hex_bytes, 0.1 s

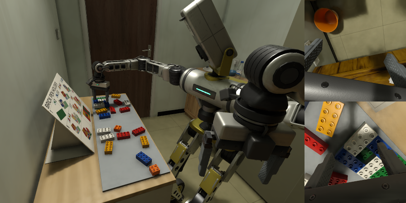R -303 460 947, -1 100 0, -98 -1 21, 75. L 177 256 228, 0 100 0, 100 0 -10, 110. Base. Camera 1331, 3 43 90, 100 -6 0

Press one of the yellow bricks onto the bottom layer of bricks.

8137B18058097F78F450B800800800800800800000800800800
